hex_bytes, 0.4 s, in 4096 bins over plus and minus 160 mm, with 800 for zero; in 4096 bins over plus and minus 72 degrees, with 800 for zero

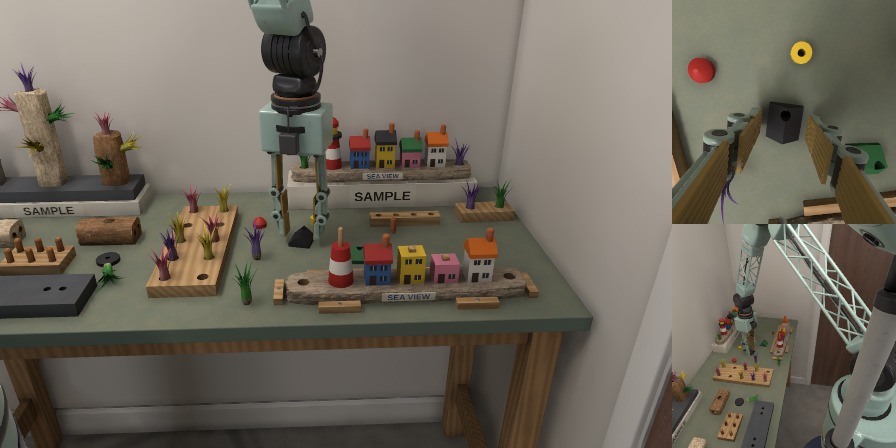R -73 503 963, 0 100 0, 97 0 -22, 56. Base. Camera 544, 0 46 89, 100 1 0

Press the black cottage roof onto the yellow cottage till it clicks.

8008028AF800800800ADE800800800
